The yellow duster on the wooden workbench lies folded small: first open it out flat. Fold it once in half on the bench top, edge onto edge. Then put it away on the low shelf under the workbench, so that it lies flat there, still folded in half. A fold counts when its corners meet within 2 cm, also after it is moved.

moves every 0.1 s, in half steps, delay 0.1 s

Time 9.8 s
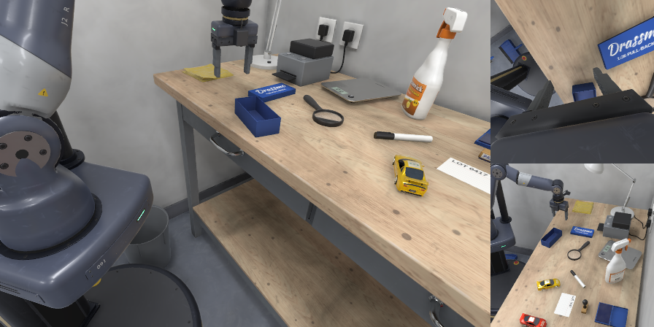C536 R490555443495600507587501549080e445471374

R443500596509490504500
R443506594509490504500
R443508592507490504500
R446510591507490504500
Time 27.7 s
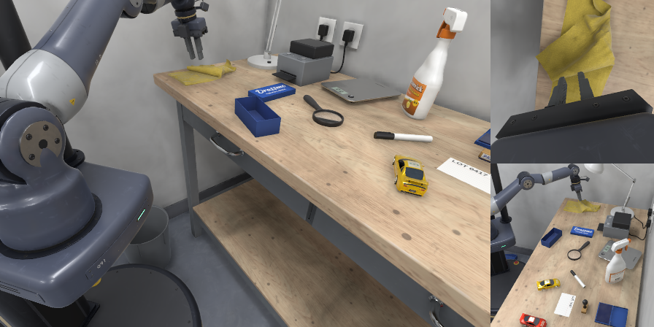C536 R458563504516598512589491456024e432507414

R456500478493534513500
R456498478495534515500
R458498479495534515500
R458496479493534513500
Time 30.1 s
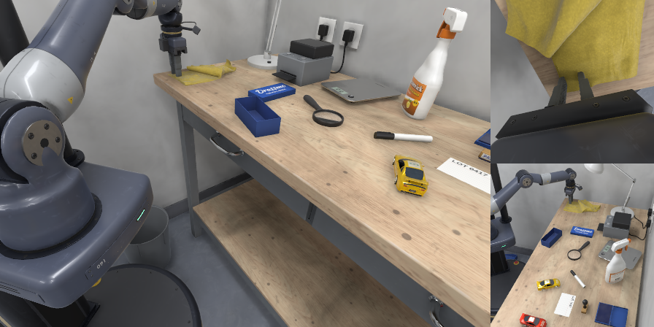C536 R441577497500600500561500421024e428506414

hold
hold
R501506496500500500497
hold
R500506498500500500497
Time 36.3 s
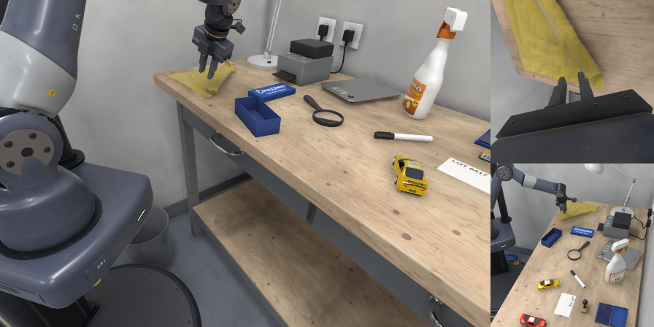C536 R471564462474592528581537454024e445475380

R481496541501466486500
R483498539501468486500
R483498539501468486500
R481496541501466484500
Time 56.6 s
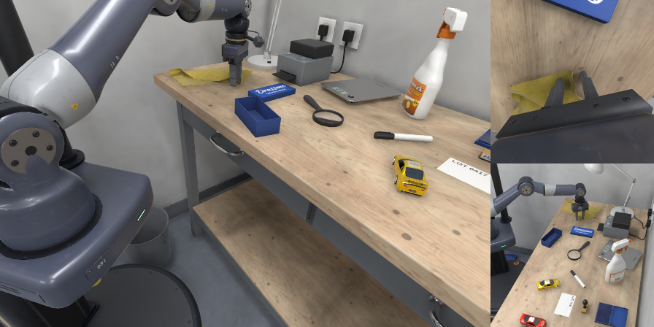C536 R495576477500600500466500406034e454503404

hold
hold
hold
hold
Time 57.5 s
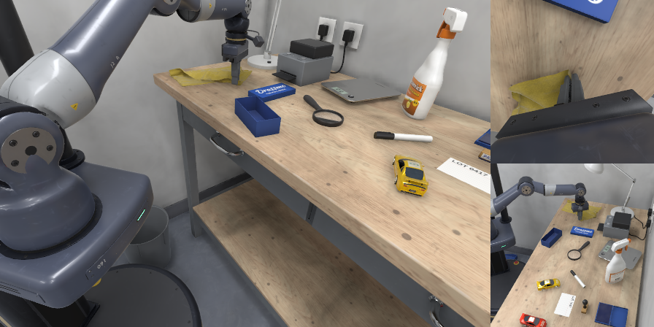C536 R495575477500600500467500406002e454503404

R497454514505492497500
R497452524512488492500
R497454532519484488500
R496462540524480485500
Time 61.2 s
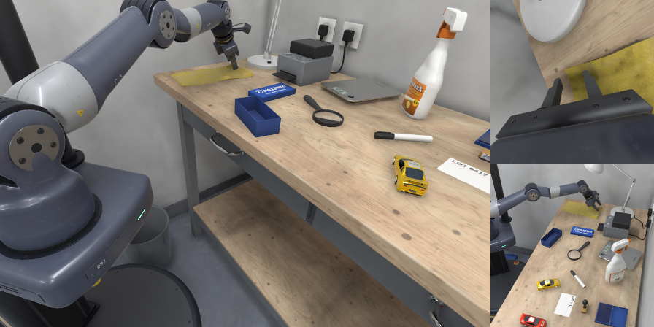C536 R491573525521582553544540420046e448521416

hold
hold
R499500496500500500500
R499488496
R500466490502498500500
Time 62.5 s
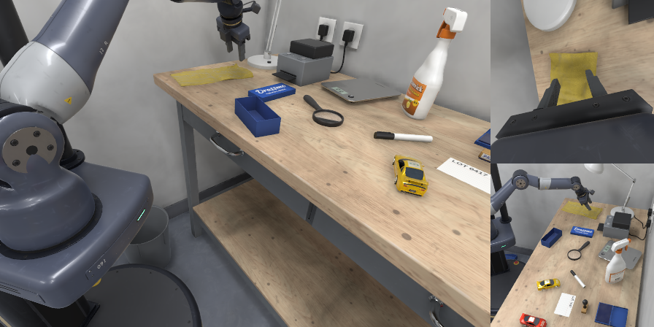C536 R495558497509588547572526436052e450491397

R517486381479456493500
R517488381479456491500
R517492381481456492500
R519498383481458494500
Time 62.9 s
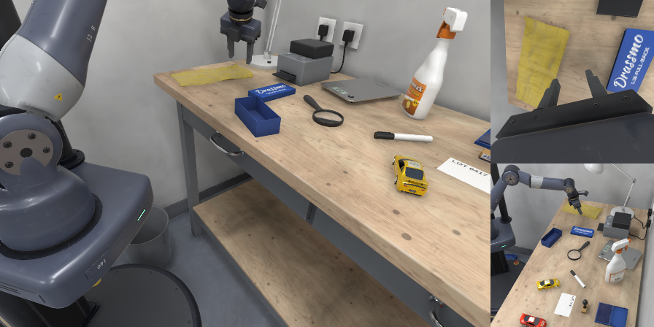C536 R499555472501594535591514461052e451480384

R519502383479458493500
R519504383479458491500
R521506384481458492500
R521508384481458492500
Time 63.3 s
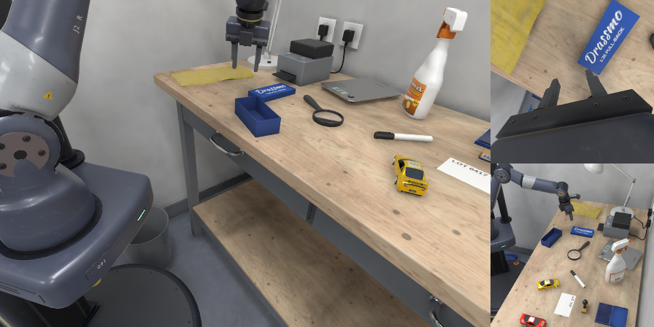C536 R503555447497598521599505491052e451473373

R521508382481456492500
R520506388481458492500
R520506398483462492500
R516504417487470495500
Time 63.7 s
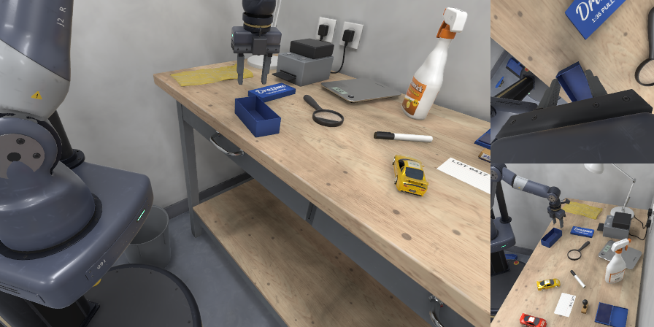C536 R507557422498600508598501522052e449469364

R510502443491480496500
R504500470495490497500
R501500488
hold
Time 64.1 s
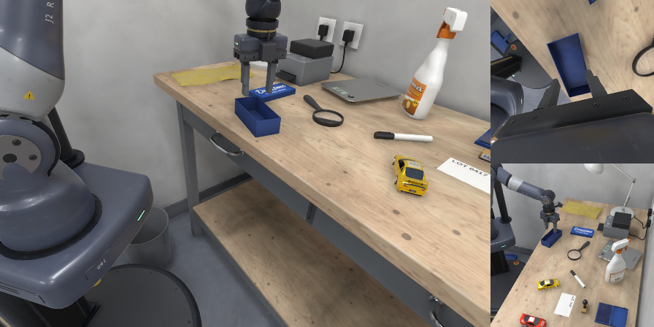C536 R510557409500600501593500538052e448467360

hold
hold
R500508500500500500536
R500516500
R500522498
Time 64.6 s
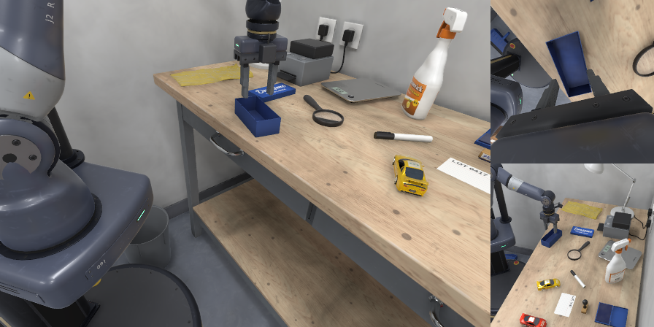C536 R510559409500600500592500538062e448467360

R498526498
R498530498
R498532498
R500538498
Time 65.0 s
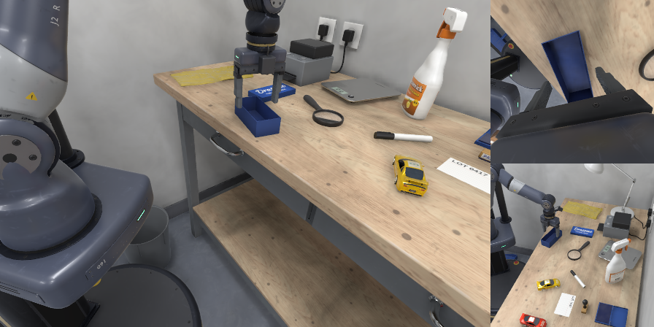C536 R510565409500600500592500538088e450468362

R500542498
R500536498
R498526498
R498512498
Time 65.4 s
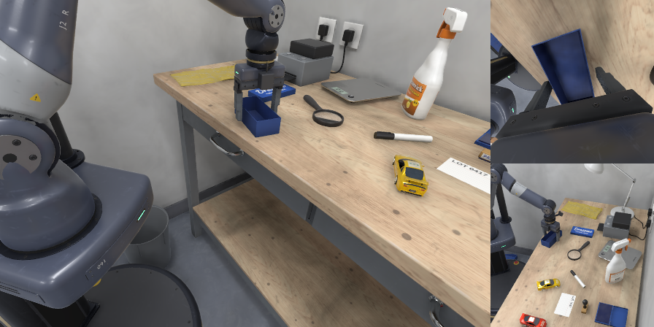C536 R510574409500600500592500538088e453470364

R498502500
hold
hold
R498498498500500500495
hold
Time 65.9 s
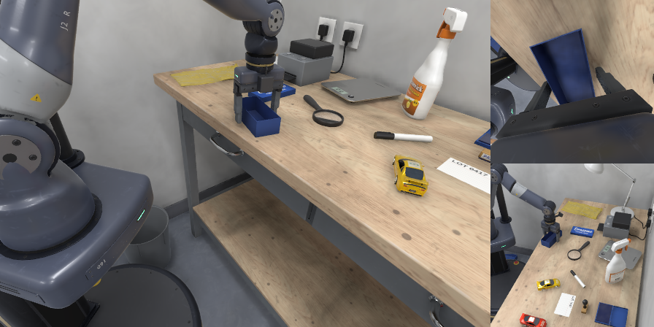C536 R510575409500600500592500538088e454471364

R498500498500500500495
R500500498500500500495
R500498500500500500495
R498498500500500500495
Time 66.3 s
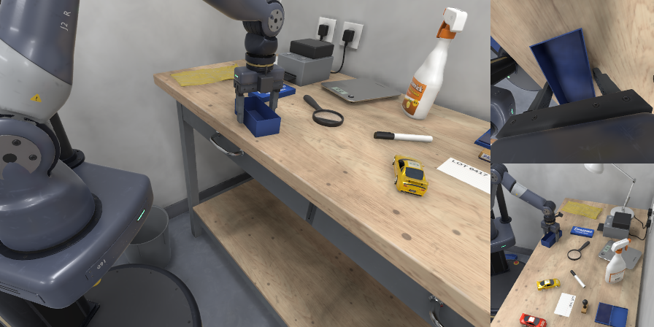C536 R510575409500600500592500538078e454471364

R498498498500500500495
R498498498500500500495
R498498498500500500495
R498500500500500500495
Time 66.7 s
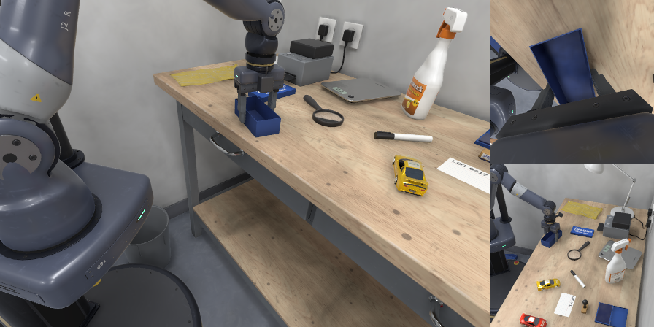C536 R510575409500600500592500538068e454471364

R500500498500500500495
hold
R500500498500500498495
R498500500500500498495
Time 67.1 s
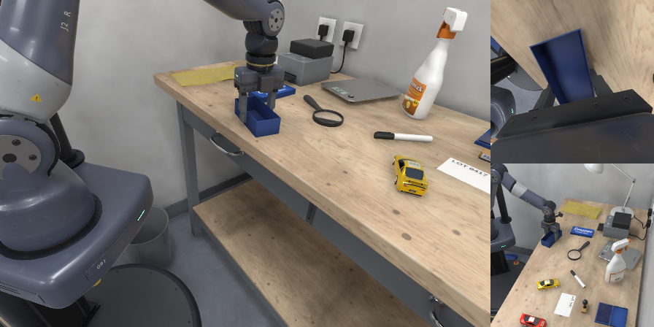C536 R510574409500600500592500538063e454471364

R498500500500500500504
hold
hold
R498486498
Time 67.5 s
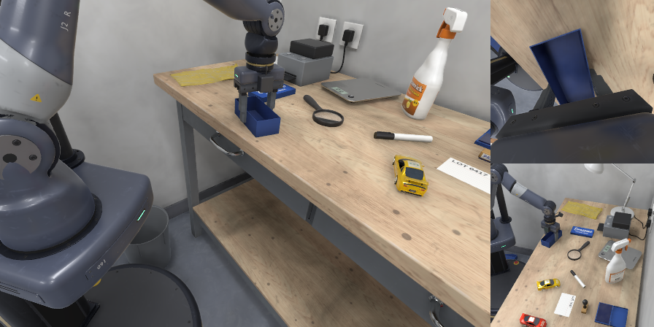C536 R510575409500600500592500538063e454471364

R497474503500502500500
R489466524500512500500
R477468548500522500500
R468480573500532500500
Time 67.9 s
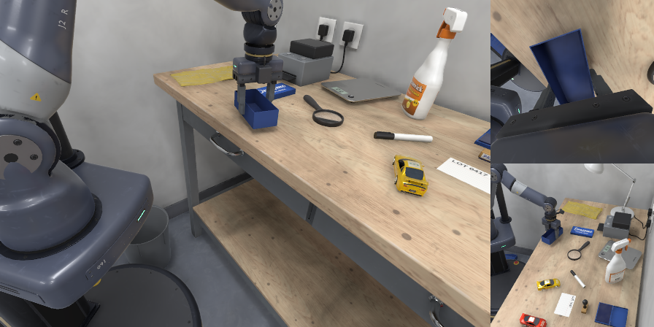C536 R508569412500600500595500532063e452470364

R462492592502540500500
R460498600502542500500
R464498599502544500500
R476498601500546500500
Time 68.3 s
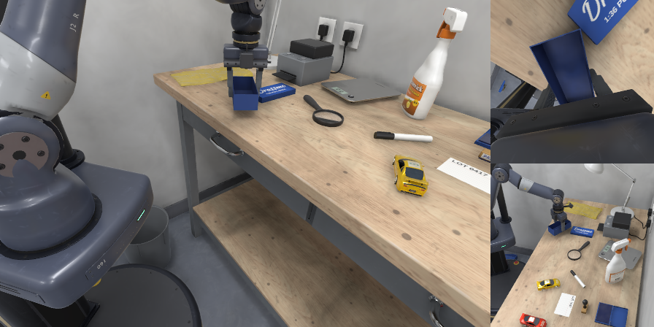C536 R501568433500600500600500503063e450473373

R488500602500544500500
R502502605502544500500
R512502605502544500500
R520502598502542500500
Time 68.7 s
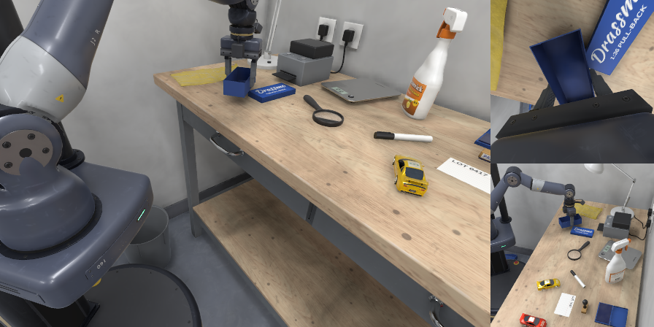C536 R500568459500600499594500466063e454488391

R522504589502538500500
R517512565502528498500
R510522541502518498500
R504524519502510500500
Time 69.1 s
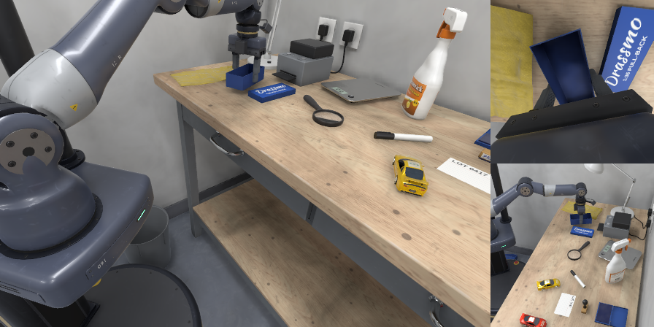C536 R504570473500600500585500447063e458502401

R503524507
R502512500
R500504498500500498500
hold
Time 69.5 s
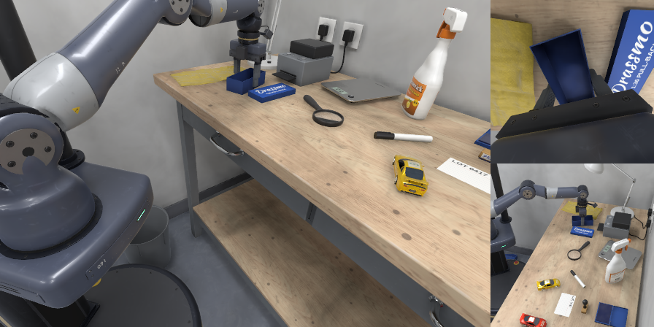C536 R504574475500600500583500444063e459507403

hold
R498498498500500500517
R498496498
R498486498
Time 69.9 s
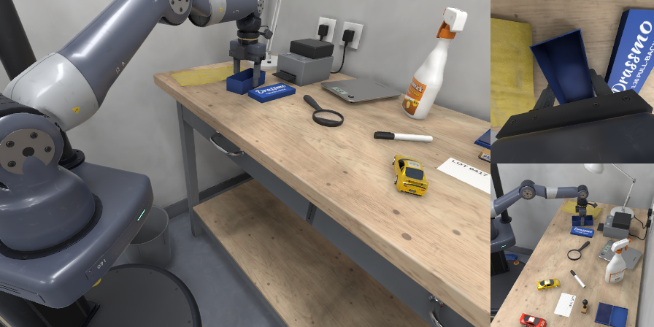C536 R504575475500600500583500444068e459507403

R498474498
R500456498
R498440498500498500500
R486436499500492500500
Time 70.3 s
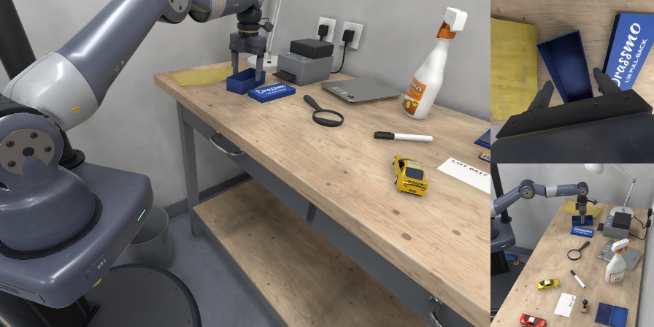C536 R504567475500600500583500444080e459506403

R467442503500484500500
R437460509500468500500
R410480511500454500500
R399492513500448500500
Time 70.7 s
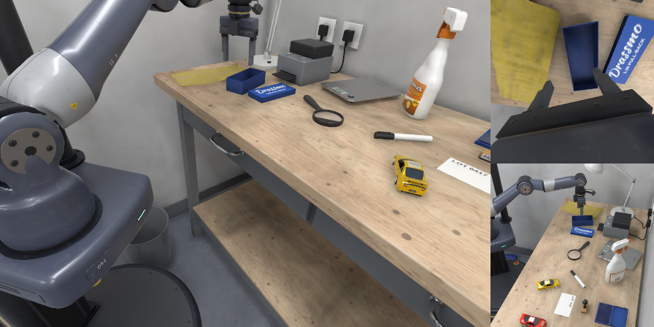C536 R494557476500600500592500460080e455501402

R395496514500444500500
R397502513500444500500
R399508513500446500500
R399514513500448500500
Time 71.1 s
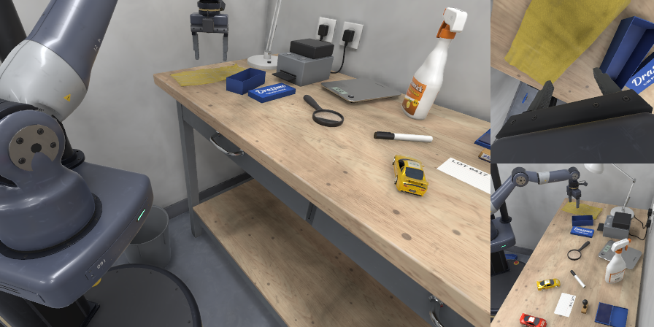C536 R472557480501600500600499501080e443492401

R401518513500450500500
R412516510502454502500
R427514509502460502500
R448510505500472500500
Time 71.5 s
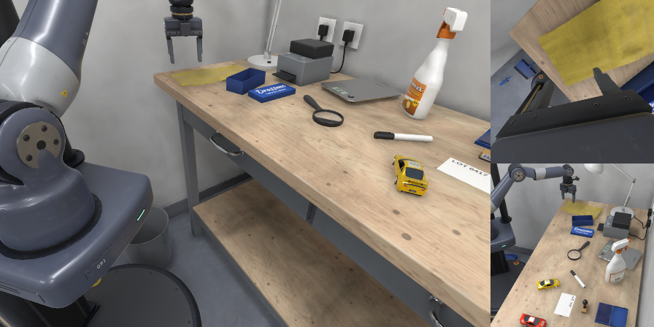C536 R452561483500600500593500537080e433489401

R467506503500484500500
R485502501500492500500
hold
hold
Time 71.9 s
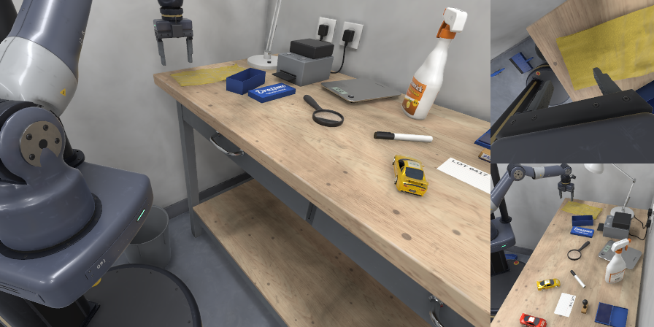C536 R445563484500600500588500548080e429489402

hold
hold
hold
R503498497
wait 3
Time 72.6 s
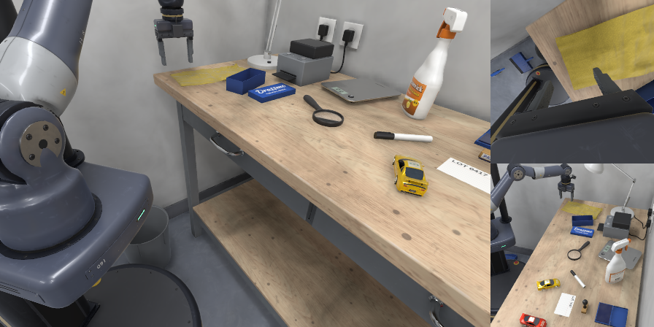C536 R446563484500600500588500548080e429489402

R511500506504504501460
R523500517507510504460
R539500529513516505460
R551500540519520506460
R560500546523524507460
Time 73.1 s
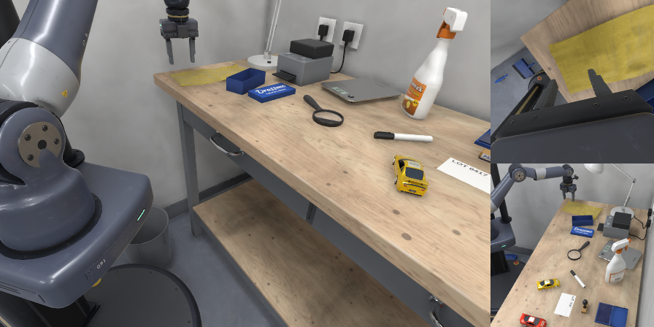C536 R451563488499600505591499541057e432490403

R563500548523526507460
R561500550523526507461
R561500550523526505500
R559500548523526505500
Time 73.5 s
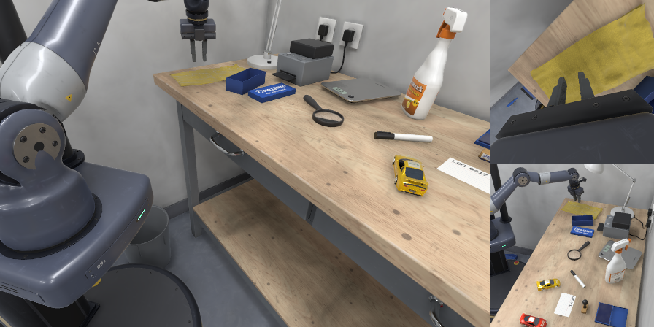C536 R464563499496597522597499523021e439496405

R557502547523526505500
R555506547522526501500
R553510548521526498500
R551512548521528498500
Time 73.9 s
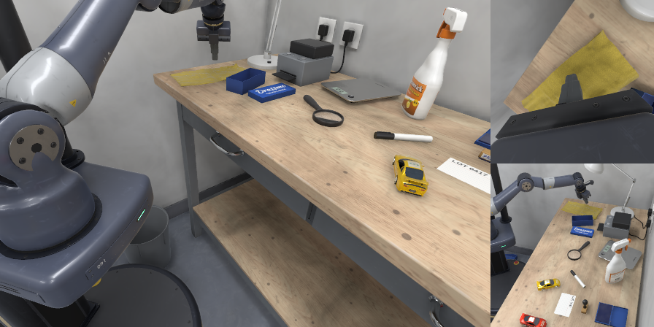C536 R478565511501591541600499501000e446506409

R549512547521528498500
R549512547521528498500
R548514545519528498500
R539518537519520498500
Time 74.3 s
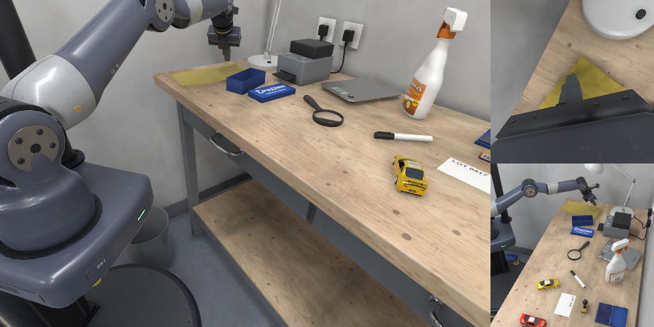C536 R488567520510585551598499482000e449514412

R527520528517512496500
R518522522513506497500
R509522516511502496500
R505522507
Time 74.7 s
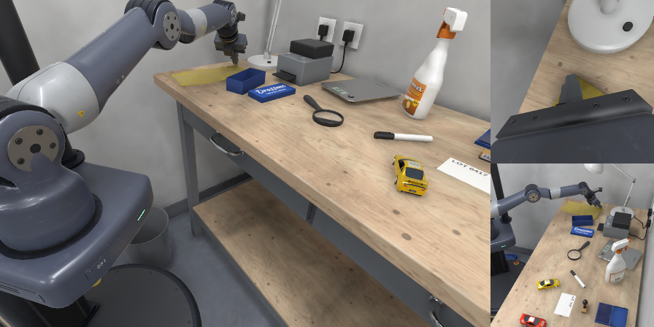C536 R494572528518579559596500472000e450523415

R500514500504500499500
hold
hold
R500502498
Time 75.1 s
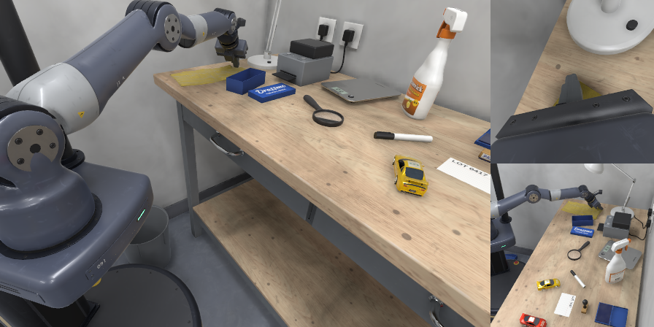C536 R495575529519576562596500471000e450523415

hold
hold
R499490496
R495480493496500501500
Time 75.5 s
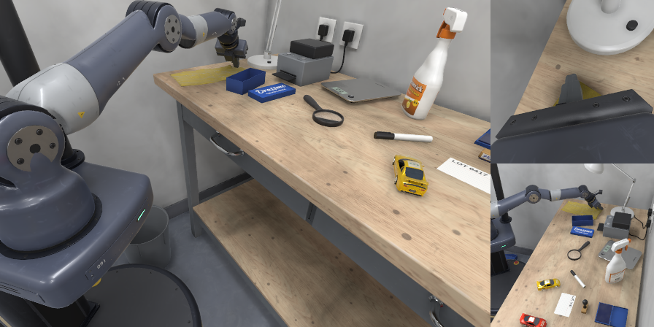C536 R495575529519576562596500471000e450523415

R487468483491496502500
R478462471485490503500
R470462457481486504500
R465468452476484505500
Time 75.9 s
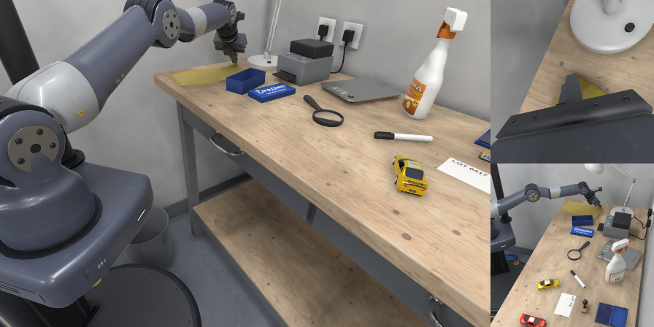C536 R493570526515580558597500475000e450520414

R470476457481486504500
R480484471487490503500
R489490483
hold
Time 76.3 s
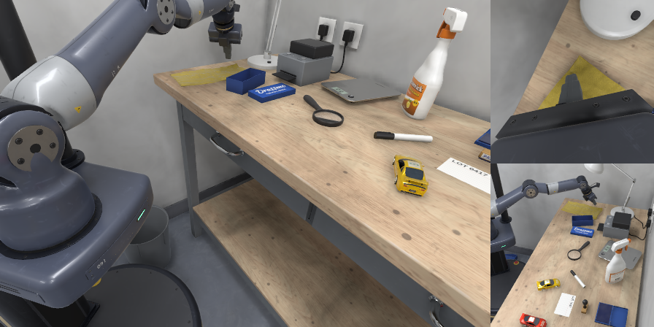C536 R487564518508588547599500484000e449513412

hold
R498498498
R497498497498500500540
R490500492496496499500
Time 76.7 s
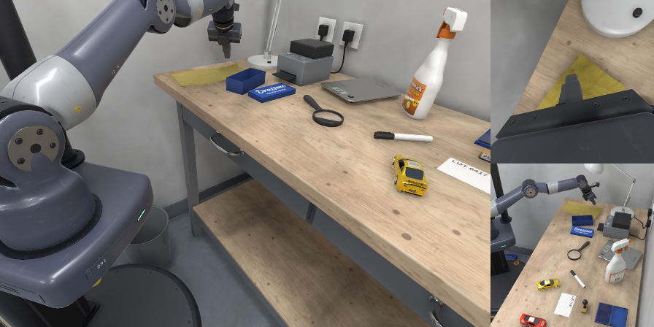C536 R486564517507588547599500485000e449513412

R481502484494492499500
R466500470488486497500
R452502459484478497500
R445504453482476498500
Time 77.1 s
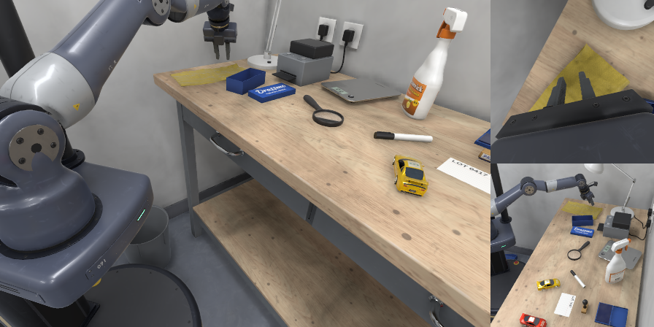C536 R481565513505591541600498493032e447509411

R443504449480476498500
R443504451480474496500
R443502451480474496500
R445502451480476498500
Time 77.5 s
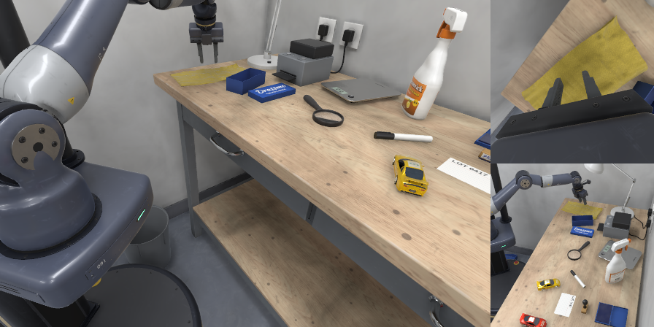C536 R468566503501596528599496513040e441499407

R445502451480476498500
R445504451478474495500
R443502451480474496500
R445502451480476498500
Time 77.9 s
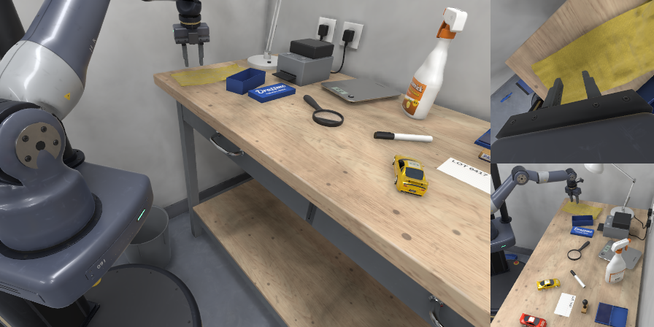C536 R456567493499599513595496532040e435494405

R450500455482478498500
R462502465486482497500
R476500477490488498500
R490500488
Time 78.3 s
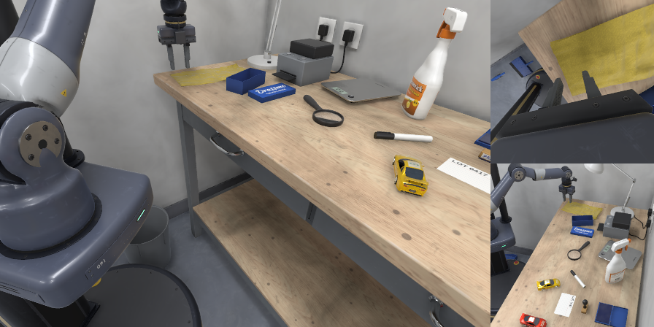C536 R447567485500600501589499546040e430490403

hold
hold
R499508496500498500500
R499520496
R499528496502500498500
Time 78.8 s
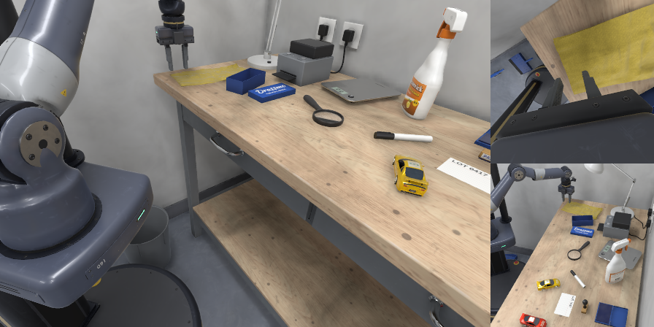C536 R446568484500600500588500548040e429489403

R501532496503500497500
R500528498
R500522500500500498500
R500518498
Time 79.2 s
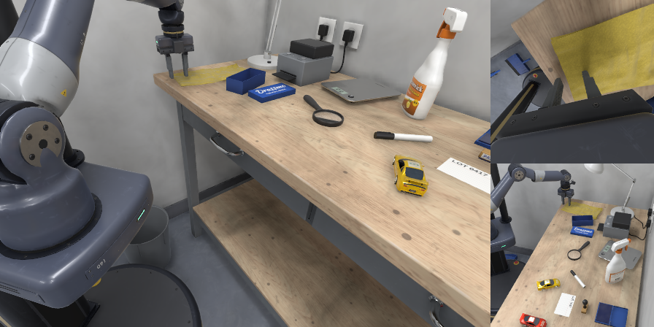C536 R446574483502600501588498548040e429490403

R500514498
hold
R501504496
hold
